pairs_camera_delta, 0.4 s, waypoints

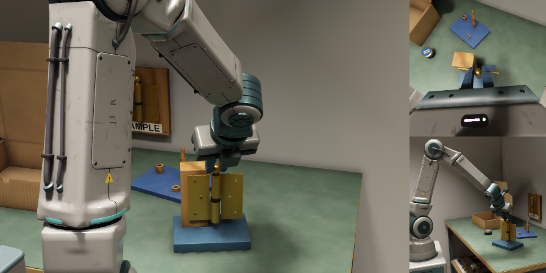R 22 55 1111, -15 50 85, 96 -11 24, 18. Base. Camera 1494, -1 -93 -38

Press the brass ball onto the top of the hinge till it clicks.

position x=-2 y=-1 z=-2 rotation rx=-0.9 ry=-0.2 rz=+1.3 grip=-18 | base forward=+0 left=+0 turn_left=+0.0
